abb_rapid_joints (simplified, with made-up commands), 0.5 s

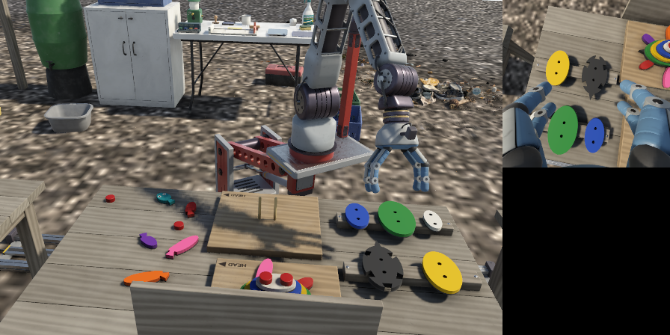R joints 10 8 122 -16 23 113, 816 -118 214, 44 -19 -88, -35 -94 3, 102, tips 18 -59 147, 18 59 147, -18 59 147, -18 -59 147. Torso joints 355. Camera 1434 -826 752, -77 40 -49, 45 89 2
MoveAbsJ [9.9,8.2,122.3,-16.2,22.7,113.5], v10, fine, tool0;
g_MoveTo 102.1;
Set_thumb [18.4,-59.4,146.7];
Set_index [18.4,58.7,146.6];
Set_middle [-18.4,58.7,146.6];
Set_ring [-18.4,-58.7,146.6];
Set_torso [354.8];

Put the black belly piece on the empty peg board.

MoveAbsJ [15.9,24.8,115.3,-2.0,18.2,106.7], v300, fine, tool0;
g_MoveTo 103.2;
Set_thumb [18.4,-59.7,146.6];
Set_index [18.4,59.6,146.2];
Set_middle [-18.4,59.6,146.2];
Set_ring [-18.4,-59.6,146.2];
